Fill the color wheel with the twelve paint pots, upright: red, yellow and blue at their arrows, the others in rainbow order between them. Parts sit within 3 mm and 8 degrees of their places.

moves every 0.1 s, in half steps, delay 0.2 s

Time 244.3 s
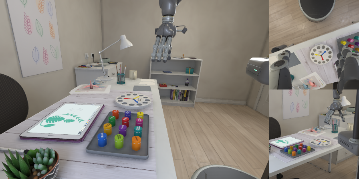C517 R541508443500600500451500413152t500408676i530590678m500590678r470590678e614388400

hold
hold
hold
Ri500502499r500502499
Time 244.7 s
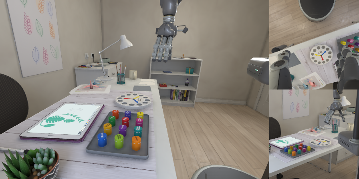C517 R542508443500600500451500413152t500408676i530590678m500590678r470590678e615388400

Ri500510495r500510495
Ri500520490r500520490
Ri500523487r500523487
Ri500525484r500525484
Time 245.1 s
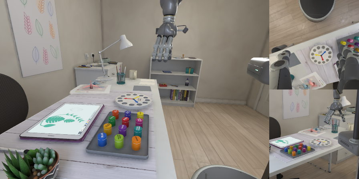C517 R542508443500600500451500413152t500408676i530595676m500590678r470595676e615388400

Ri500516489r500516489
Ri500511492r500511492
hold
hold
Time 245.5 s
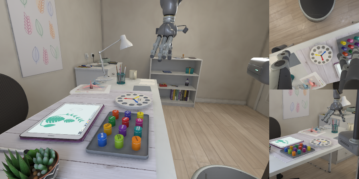C517 R542508443500600500451500413152t500407676i530622659m500590678r470622659e615388400

R493500494500502500500t500508500m500493500
R485500488500504500500t500512500m500488500
R474502479500508500500t500511500m500489500
R466502471500510500500t500509499m500490499
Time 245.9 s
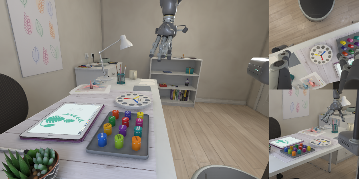C517 R541508442500600500450500413151t500411677i530624657m500586679r470624657e614388400

R458504464498510501500t500508499m500490499
R452504463495510503500t500507500m500489500
R450508460495510505500t500507500m500488500
R448508460495510505500t500507500m500488500
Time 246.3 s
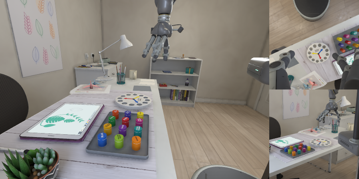C517 R533509435499600499444499417125t500423676i530625657m500571678r470625657e611389399

R449510458497508503500t500507500m500488500
R451514458498508501500t500508500m500488500
R451518458499510502500t500508499m500488500
R450518460500510500500t500509500m500488500
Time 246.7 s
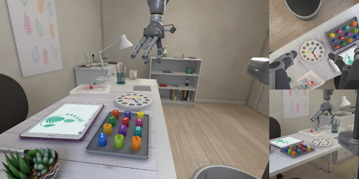C517 R521511426497600496438495422103t500431676i530625657m500558678r470625657e604392399

R450520460500510500500t500509500m500488500
R452524461499510502500t500510500m500488500
R454528461499510502500t500510500m500488500
R454530463499510502500t500510500m500490500
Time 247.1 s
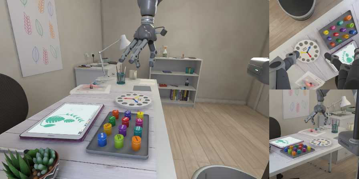C517 R510516417497600496432495427080t500440676i530625657m500543678r470625657e596396398

R455534466499510502500t500511500m500495500
R458536464500508500500t500511500m500497500
R459538467502508501500t500512500
R460540469501510502500t500512500
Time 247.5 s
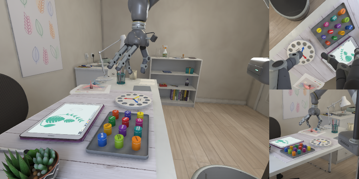C517 R500523409497600496426495433059t500451676i530625657m500533678r470625657e587402396

R462544470499510502500t500502499m500495499
R464546470499510502500t500508498i500495504m500484496r500495504
R466550471499510502500t500502500i500501500m500499500r500501500
R468552473499510502500t500510499i500497503m500492498r500497503
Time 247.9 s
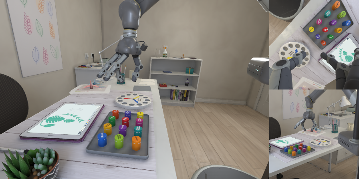C517 R491532402497600497421495439046t500461676i530624657m500530678r470624657e577410394

R469552475499510502500t500503501i500502498m500509502r500502498
R473554478499510502500i500501499r500501499
R476554481500508500500
R479550484500508500500t500499500
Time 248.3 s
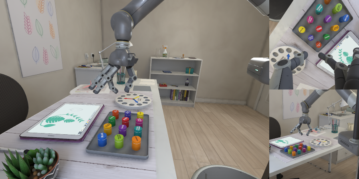C517 R484544396496600497417495445036t500467675i530623658m500526677r470623658e569419391

R485540486501506502500
R490530489501504502500
R493520494499504502500
R495514497
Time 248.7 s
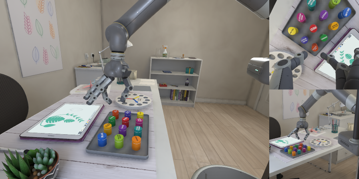C517 R479554392496600498414495450042t500466676i530624657m500532678r470624657e563427389

R499508498
R501504498
R500502500
hold
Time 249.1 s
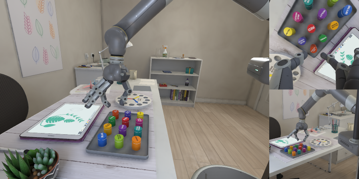C517 R479557392495600498413495451042t500466676i530624657m500532678r470624657e561430388

hold
hold
R502522499
R503542497
R501544496
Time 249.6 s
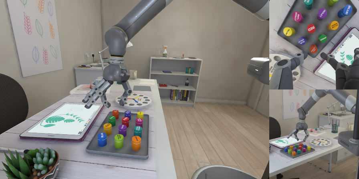C517 R478558392495600498413495451042t500466676i530624657m500532678r470624657e561430388

R501532498t500503500m500497500
R502520501t500503499i500499501m500495499r500499501
R499512502t500502500i500501500m500498500r500501500
R500506500t500504499i500499501m500494499r500499501
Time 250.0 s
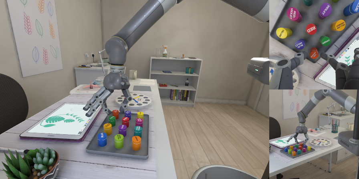C517 R479567391495600497413495451040t500467676i530624657m500531678r470624657e559435388

Rt500499500i500500499m500501500r500500499
Rt500500501
Rt500503501m500498501
Ri500504496r500504496
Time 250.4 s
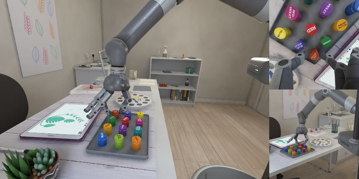C517 R479568391495600497413495451035t500469675i530621660m500527677r470621660e558436388

Rt500505500
Rt500506500m500495500
Rt500504499i500504496m500494498r500504496
Rt500508498i500501499m500487496r500501499
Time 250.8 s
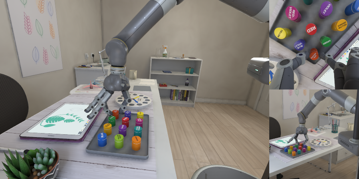C517 R479568391495600497413495451029t500472676i530620661m500525678r470620661e558436388

R500498500t500512495i500497502m500480492r500497502
R500486500i500495504r500495504
R499470502t500513496i500494504m500482494r500494504
R499450510i500496503r500496503
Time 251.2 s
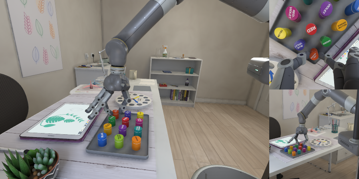C517 R479567391495600497413495451024t500475676i530615665m500522677r470615665e558436388

R502440523t500513496m500481493
R502446554
R505464586e511488536
R504482602t500511496i500499500m500482494r500499500
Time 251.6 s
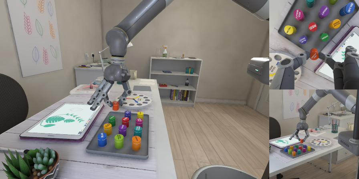C517 R479556395495600498413494451024t500475676i530608670m500522678r470608670e562430389

R504492604m500483494
R505498607
R505500607t500510497i500495503r500495503
R503500606i500493504m500484495r500493504
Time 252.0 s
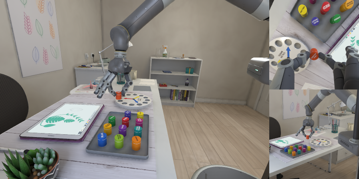C517 R480552417495600497413495451024t500475675i530607670m500522678r470607670e564429399

R504502604
R504504598
R504508590i500497501r500497501
R504512573m500485495
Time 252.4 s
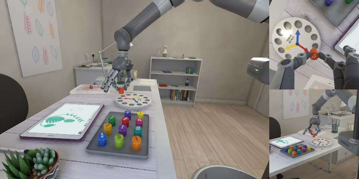C517 R481553441496600497413495451024t500475676i530601674m500523678r470601674e565434411

R502514554t500509497i500497501r500497501
R501512535502498501500i500496501m500486495r500496501
R501508521
R499506510i500498501r500498501
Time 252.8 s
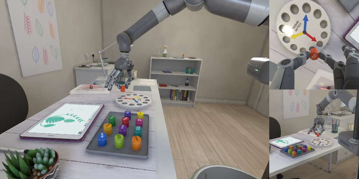C517 R482555456496600497413495451024t500475676i530598675m500523678r470598675e565441420

hold
R500502500
hold
hold
